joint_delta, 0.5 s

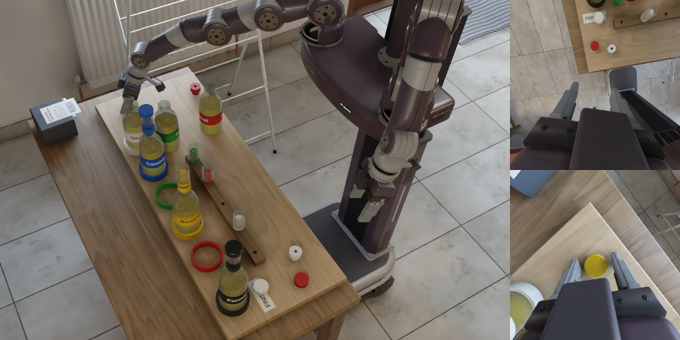R joints 35 105 -2 22 3 35 -7, 572 -532 41, 30 -16 -94, -50 -87 -1, 60. L joints 41 1 27 124 25 25 -84, 305 345 336, 19 -8 -98, -35 -94 1, 60. Torso joints 870. Base. Camera 985 925 1478, -35 -54 -77, -86 51 4

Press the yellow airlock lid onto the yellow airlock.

R499509492494496505508449 L500500500500500500500500 B500500500
